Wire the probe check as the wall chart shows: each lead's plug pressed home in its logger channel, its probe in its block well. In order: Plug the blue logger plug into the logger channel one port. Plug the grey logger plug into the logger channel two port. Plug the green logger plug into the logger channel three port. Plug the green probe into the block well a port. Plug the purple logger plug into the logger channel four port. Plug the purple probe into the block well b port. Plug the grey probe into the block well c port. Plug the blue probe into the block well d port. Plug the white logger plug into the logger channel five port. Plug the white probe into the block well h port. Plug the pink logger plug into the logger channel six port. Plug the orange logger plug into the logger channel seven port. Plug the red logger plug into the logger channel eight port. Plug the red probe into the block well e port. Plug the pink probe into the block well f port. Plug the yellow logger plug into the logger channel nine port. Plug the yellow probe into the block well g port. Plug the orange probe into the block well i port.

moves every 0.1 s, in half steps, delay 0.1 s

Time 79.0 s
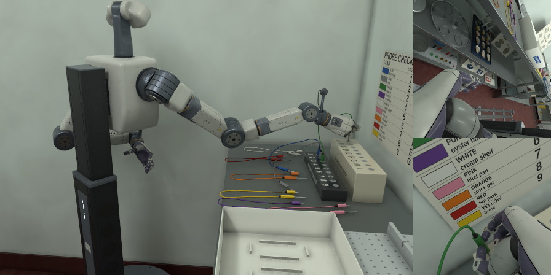C518 R653610607562551560570500428002t517534607i518557609m507545562r490544556l478542550e526608588 L426646612476504403413454520096t515512623i521394624m504394625r487393622l472396602e341628632

R502526499478500521500
R500530500474500527500
R500536500474500527500t501513493i502488492
R500536500481500523500t501515492i503486491
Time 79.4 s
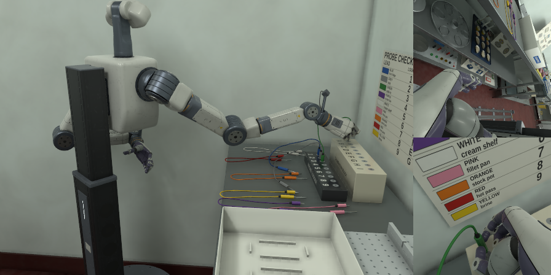C518 R653614607556563553570499428003t518534607i518557609m507545562r490544556l478542550e528605589 L426646612476504403413454520096t515512623i521394624m504394625r487393622l472396602e341628632

R501536502487500516500t501517491i503484490
R503536501t501519489i501483489
R503528501t501521488i503481488
R500518500t501522486i504481487
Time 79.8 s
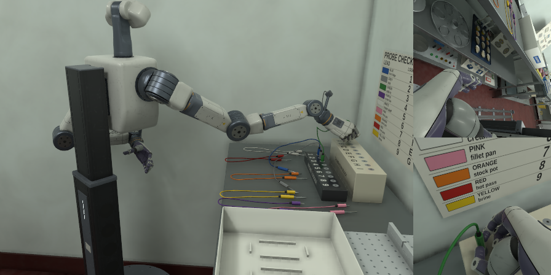C518 R652619607549574547570500428003t519534607i518557608m507545562r490544556l478542550e531601589 L426646612476504403413454520096t515512623i521394624m504394625r487393622l472396602e341628632

hold
hold
hold
hold
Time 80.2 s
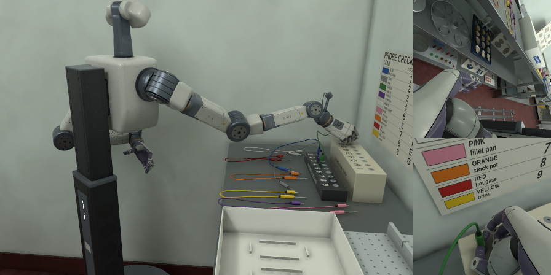C518 R652620607549574547570500428002t519534607i519557608m507545562r490544556l478542550e531601589 L426646612476504403413454520096t515512623i521394624m504394625r487393622l472396602e341628632

hold
hold
R501510502
R501514502
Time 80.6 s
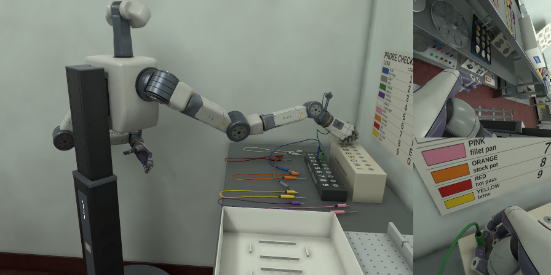C518 R652620607549574547570500428002t519534607i519557608m507545562r490544556l478542550e531601589 L426646612476504403413454520096t515512623i521394624m504394625r487393622l472396602e341628632

R500516500
hold
hold
hold
R500506500t501513493i502488493
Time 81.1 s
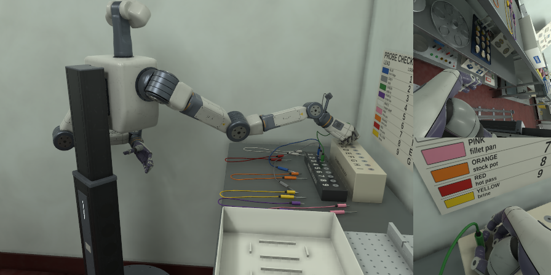C518 R652621607549574547570499428002t519534607i519557608m507545562r490544556l478542550e531601588 L426646612476504403413454520096t515512623i521394624m504394625r487393622l472396602e341628632

R500500500t500501500i500499500
R500498500t500498500i500502500
Rt500495501i500504500
Rt500493501i499509499m500499502r500499502l500499501
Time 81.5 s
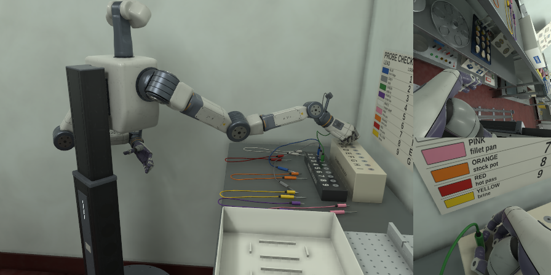C518 R652620607548574546570500428004t519533607i519558608m507545562r490544556l478542550e531601589 L426646612476504403413454520096t515512623i521394624m504394625r487393622l472396602e341628632

Rt499494500m500499507r500498504l500499503
Rt499499499i499504500m500498507r500496505l501498506
Rm500499507r500498506l501499504
Rt499502499m500500505r500500504
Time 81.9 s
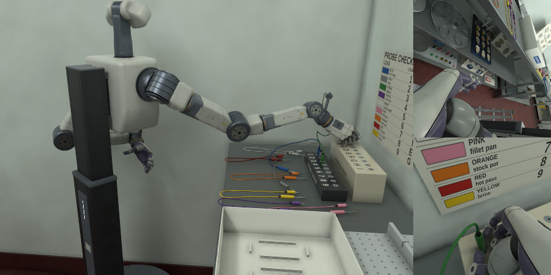C518 R652621607548574547570500428013t518527607i518566608m507543569r490540560l478540555e531601589 L426646612476504403413454520096t515512623i521394624m504394625r487393622l472396602e341628632

R497494499m500500504r500500504l500500502
R493486494r500500502
R483476485498498501500r500500502
R475466473494496500500r500500502l500500502
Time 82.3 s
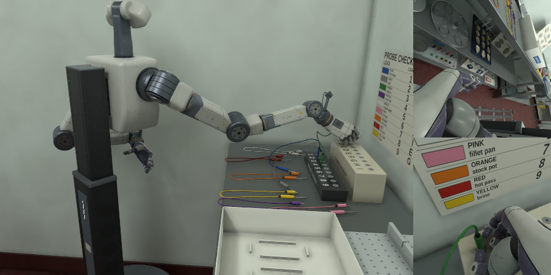C518 R651619606548574547570500428011t517529606i518565608m507543574r490540564l478540557e530601589 L426646612476503403413454520096t515512623i521394624m504394625r487393622l472396602e341628632

R459466456487490501500
R444470440479482502500
R431488424469472503500l501500501
R423502412459464505500l501499501
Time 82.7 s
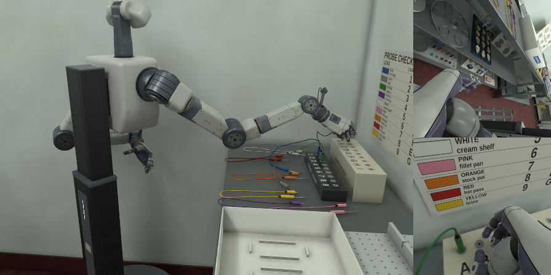C518 R643613597544579543575493434011t517529606i518565608m507543574r490540566l478540559e527608586 L426646612476503403413454520096t515512623i521394624m504394625r487393622l472396602e341628632

R418516405452458504500
R416520406449456503500
R417522408446456500500
R417522410445458498500
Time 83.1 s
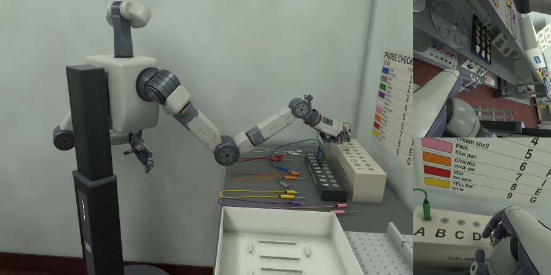C518 R627616579534590526589478461011t517529606i518565608m507543574r490540566l479539560e519620572 L426646612476504403413454520096t515512623i521394624m504394625r487393622l472396602e341628632

R418522412445458496500
R419524414445458496500
R422524417445458496500
R423524418444460494500
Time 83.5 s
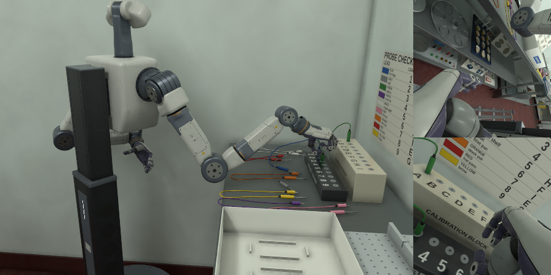C518 R612620561533594501594467496011t517529606i518565608m507543574r490540566l479539560e508629550 L426646612476504403413454520096t515512623i521394624m504394625r487393622l472396602e341628632

R426522421444460494500
R428522425446460493500
R430522426446460493500
R428522427445460491500
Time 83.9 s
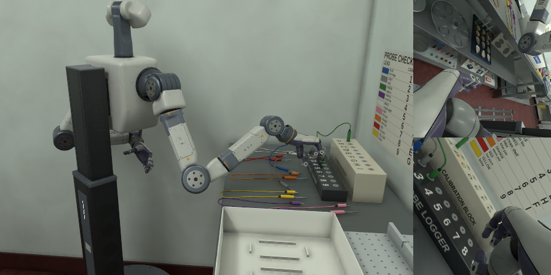C518 R598624545541588477589468533011t517529606i518565608m507543574r490540566l479539560e492630528 L426646612476504403413454520096t515512623i521394624m504394625r487393622l472396602e341628632

R431522428445460491500
R432522430445460491500
R435524433448460493500
R439528438450462494500
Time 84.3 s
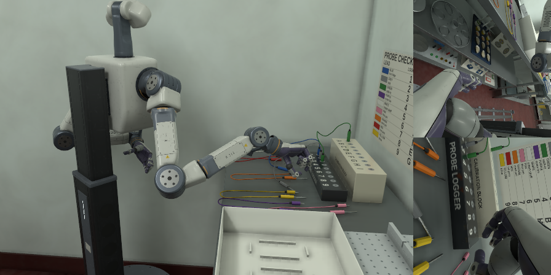C518 R585628531555573460573481565011t517529606i518565608m507543574r490540566l479539560e473624508 L426646612476503403413454520096t515512623i521394624m504394625r487393622l472396602e341628632

R448534445457468495500
R459538456466476496500
R474536472479484495500
R488532485490492497500
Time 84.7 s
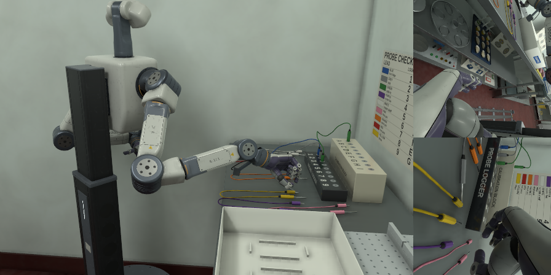C518 R577633520566559454558498581011t517529606i518565608m507543574r490540566l479539560e457612495 L426646612476504403413454520096t515512623i521394624m504394625r487393622l472396602e341628632

R496522495496496500500
hold
hold
R500500500
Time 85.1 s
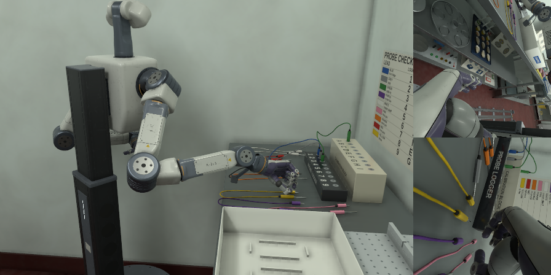C518 R576637519568557454556500583011t517529606i518565608m507543574r490540566l479539560e454610494 L426646612476504403413454520096t515512623i521394624m504394625r487393622l472396602e341628632

hold
R502502499t500498500i500502500
R507512495500502500500
R513524489
R518532485502502499500
R516534485502502499500
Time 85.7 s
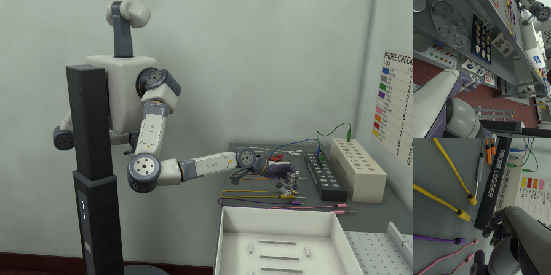C518 R577639518567557453557500582013t517527606i518567608m507543574r490540566l479539560e455611494 L426646612476504403413454520096t515512623i521394624m504394625r487393622l472396602e341628632

R512534491
R505532496
R500528500
R498524501
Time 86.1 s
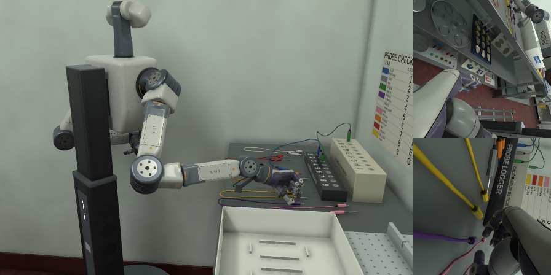C518 R579645516567557453558499582014t517527606i518567608m507543574r490540566l479539560e456612495 L426646612476504403413454520096t515512623i521394624m504394625r487393622l472396602e341628632

R500518500
R499514498
hold
R500506500
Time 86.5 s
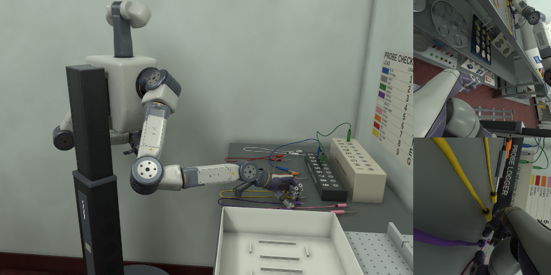C518 R579649516567557453558499582014t517527606i518567608m507543574r490540566l479539560e456613496 L426646612476504403413454520096t515512623i521394624m504394625r487393622l472396602e341628632

hold
Rt501499501
Ri499500500
R500504500t501504501i500495500
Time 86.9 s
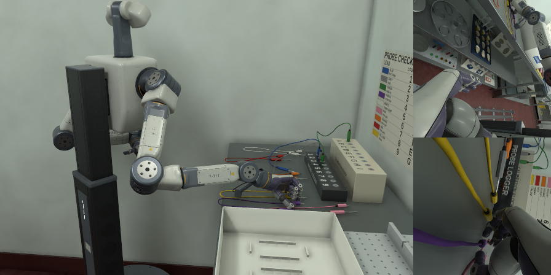C518 R579649516567557453558499582013t516527606i517567608m507543574r490540566l479539560e456614497 L426646612476504403413454520096t515512623i521394624m504394625r487393622l472396602e341628632

R500500500t501505500
hold
Ri500495500
Ri501495500
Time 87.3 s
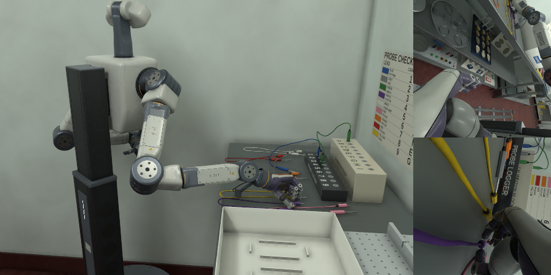C518 R579649516567557453558499582008t517530606i518563608m507543574r490540566l479539560e456613496 L426646612476504403413454520096t515512623i521394624m504394625r487393622l472396602e341628632

R500500500t501498500i501495500
Rt501496500i501495500
Ri500495500
Ri500495500
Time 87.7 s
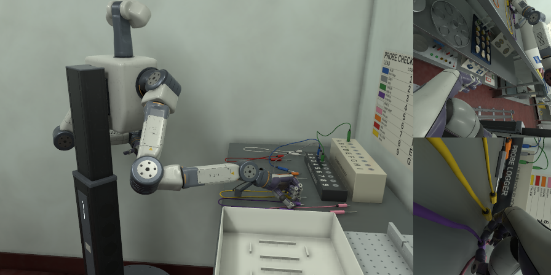C518 R579649517567557453558499582006t517530606i519558608m507543574r490540566l479539560e456613496 L426646612476503403413454520096t515512623i521394624m504394625r487393622l472396602e341628632

Ri500495499
Ri501494499
Rt500504499i501496497r500500499
Rt501513496i502490493m500500498r500500497l500500498
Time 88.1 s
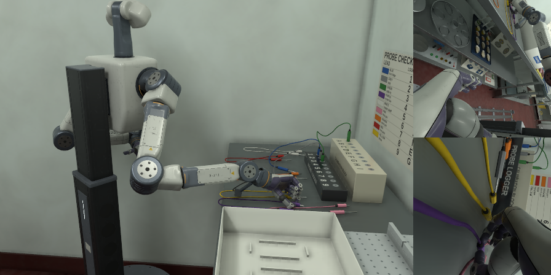C518 R579649517567557453558499582006t517527606i519553608m507543574r490540566l479539560e456613496 L426646612476503403413454520096t515512623i521394624m504394625r487393622l472396602e341628632

Rt502520491i504484487m500500497l501500497
Rt502521489i504480485m500500497r500500497
Rt502520488i504478484m500500497r500500497l501501497
Rt502521487m500500497r500500497
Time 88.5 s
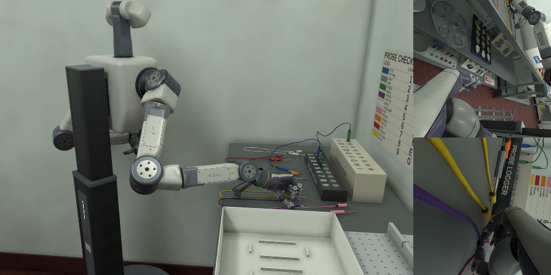C518 R579649516567557453558499582002t518532607i519555609m507543571r490540563l479539557e456613496 L426646612476504403413454520096t515512623i521394624m504394625r487393622l472396602e341628632

Ri505477482m500500497r500500497l500500498
Rm500500497r500500497l500500498
hold
Rm500500497r500501497l500501498
